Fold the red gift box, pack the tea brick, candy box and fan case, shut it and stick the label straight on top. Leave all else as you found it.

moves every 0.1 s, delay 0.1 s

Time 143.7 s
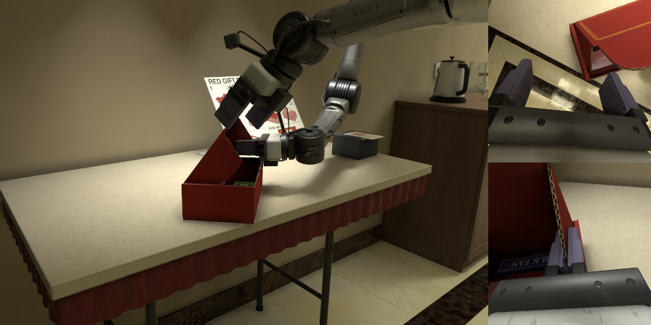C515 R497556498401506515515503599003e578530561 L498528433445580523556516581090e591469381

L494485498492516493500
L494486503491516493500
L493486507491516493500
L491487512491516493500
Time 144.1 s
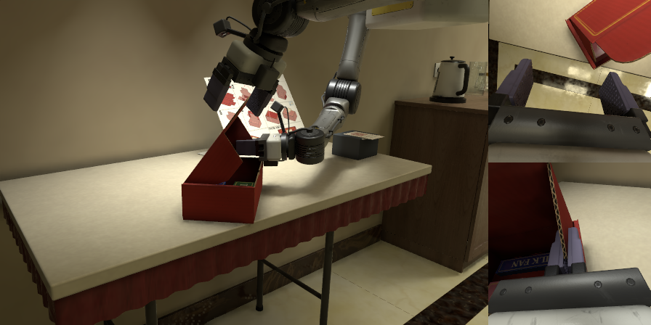C515 R497556498401506515515503599003e578530561 L496522432458588525576518563090e586464382

L490487514491516494500
L491488516491516494500
L491490517491515493500
L491493519491516493500
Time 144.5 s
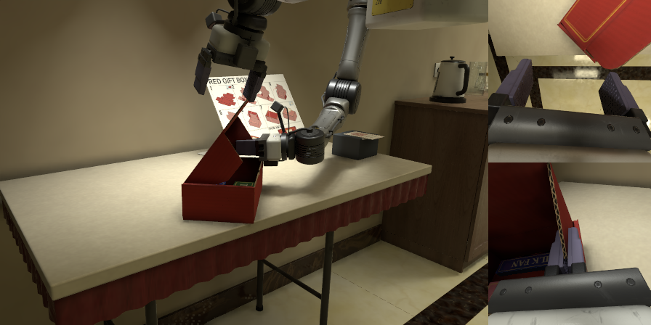C515 R497556498401506515515502599003e578530561 L492516439473594521590517541090e575462386

L492496519492516494500
L494499519492516494500
L495502520491515494500e472495519
L495504521491515493500
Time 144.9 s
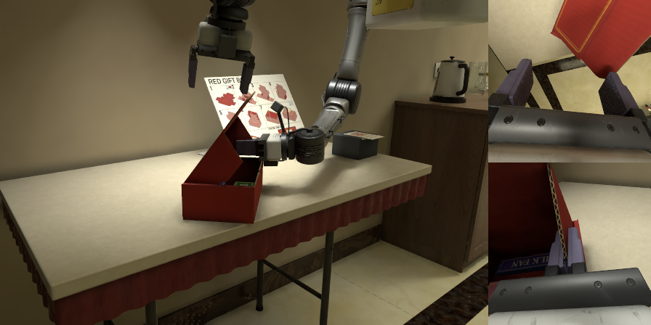C515 R497556498401506515515502599003e578530561 L488515447486598514598511517090e563461393

L495506521491516493500
L496508521491516494500
L497508519492515494500
L498505512495509496500
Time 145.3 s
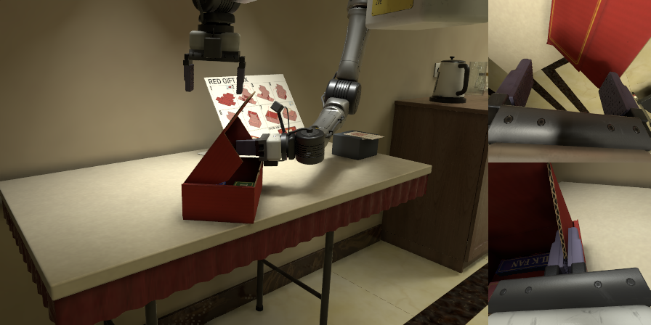C515 R497556498401506515515502599003e578530561 L486518456498600503600502493090e551460402

hold
hold
hold
L507508499
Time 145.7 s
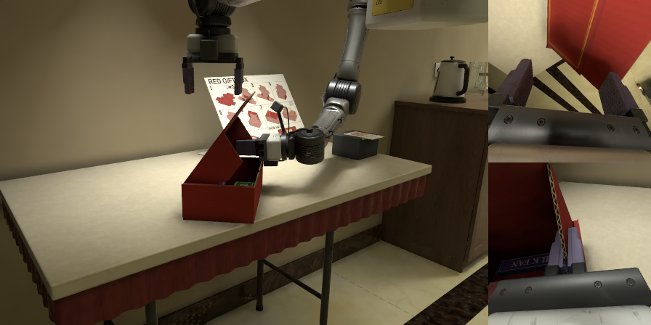C515 R497556498401506515515502599003e578530561 L486518458500600500599500487090e548461406

L513516498500498500500
L517520498
L516519499
L514521499
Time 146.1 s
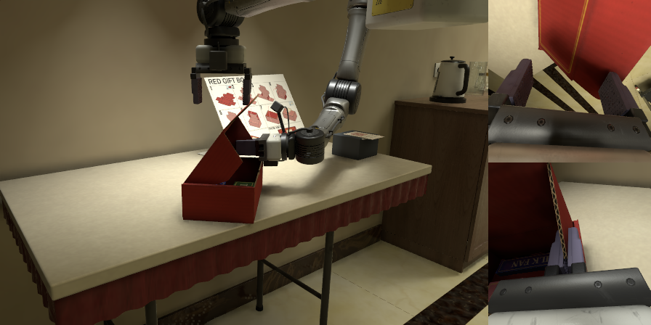C515 R497556498401506515515502599003e578530561 L491524457500600500599500489090e550463404

L513525499
L512526499
L510525499
L504524500
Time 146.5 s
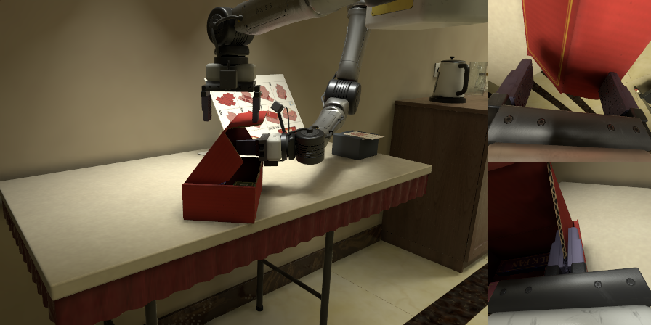C515 R497556498401505514514503599003e578530561 L496534457500600500599500489090e554468403

L498523500
L497516501
hold
hold
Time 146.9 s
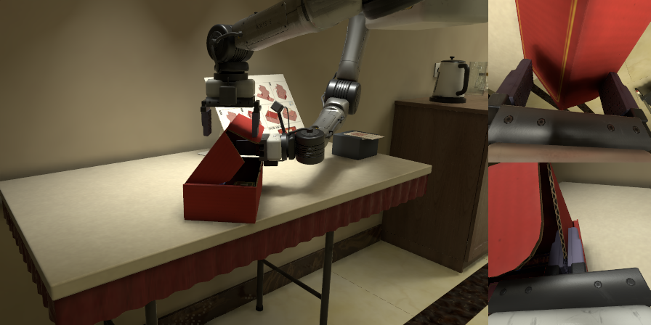C515 R497556498401506514514503599003e578530561 L495540457501600500599499489090e553471404

hold
R501502500501501501512
hold
hold
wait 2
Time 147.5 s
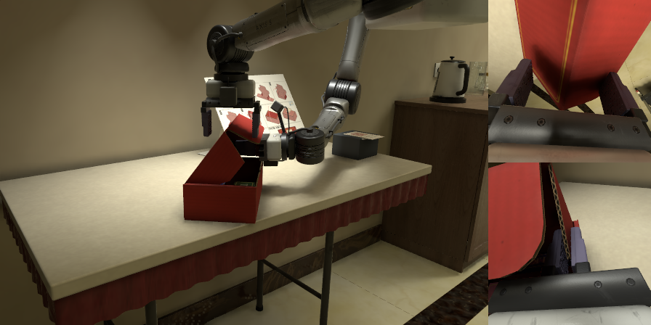C515 R497556498401506514515503599013e578530561 L495540457501600500599499489091e553471405

hold
R509501499
R523500497
R536499496
R540497498
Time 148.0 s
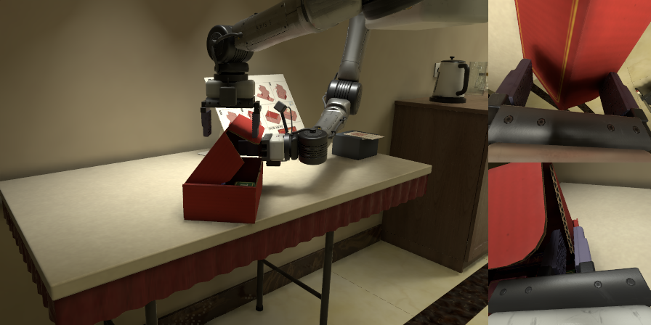C515 R500556498401505515515502599015e580530561 L495540457501600500599499489091e553471404

R532491508 L498505500
R519482524 L494511500e496502505
R511477535 L491517501
R509476538 L491519501
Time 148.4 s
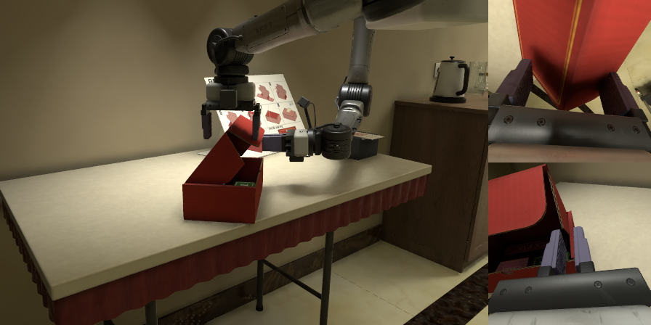C515 R514551503401505515515502599015e592534573 L494543457501600500599499489091e552472406

R507481529 L495520501
R503491515 L499520500
L501520500
L502520499
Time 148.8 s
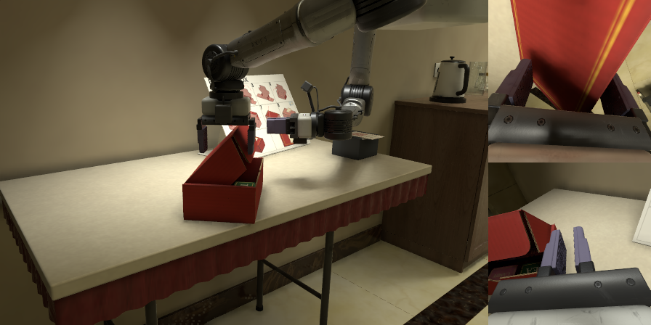C515 R517544513401505515515502599015e595535581 L493550457501600500599499489091e551475409

L504519499
R500500500 L507517499
L511516499500500498497
L515516499499500492500
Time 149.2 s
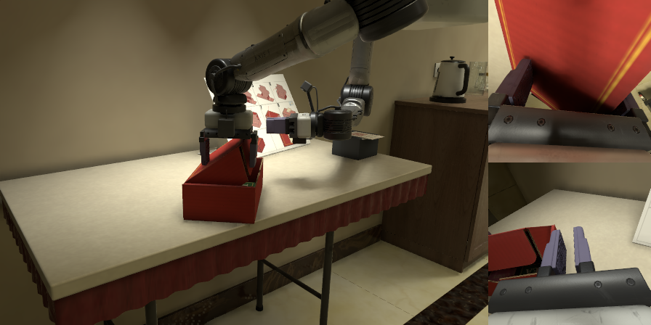C515 R516544513401505515515502599015e595534581 L494557457499600500599501489091e553479409

L515516499498500487500
L511516499498500486500
L510517499498500487500
hold
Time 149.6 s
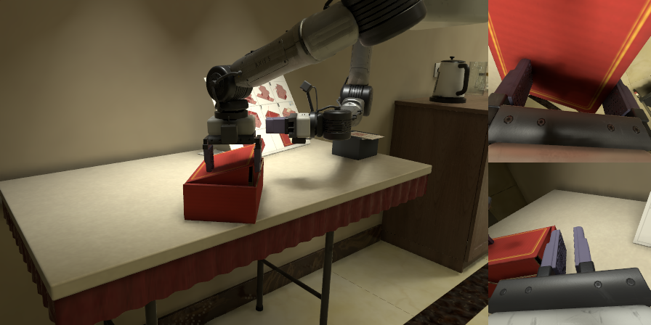C515 R516544513401505515515502599015e595534581 L496559457507600500599493489093e552480411

L509516499498500490497
hold
hold
hold
